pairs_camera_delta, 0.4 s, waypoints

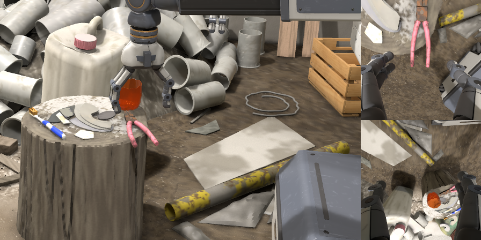R 96 -248 1487, -5 92 40, -12 39 -91, 126, tips 0 -75 146, 12 74 147, -12 74 147. L -87 -37 1348, -5 91 41, 95 -7 29, 97, tips 0 58 145, 12 -57 147, -12 -57 146. Camera 890, 5 -92 -40

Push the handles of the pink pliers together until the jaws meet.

R: position x=+0 y=+0 z=+0 rotation rx=+0.0 ry=+0.0 rz=+0.1 | L: position x=+23 y=-52 z=-35 rotation rx=-0.1 ry=+0.0 rz=-0.1 grip=+1 thumb thumb_x=+0 thumb_y=+1 thumb_z=+0 index index_x=+0 index_y=-1 index_z=+0 middle middle_x=+0 middle_y=-1 middle_z=+0
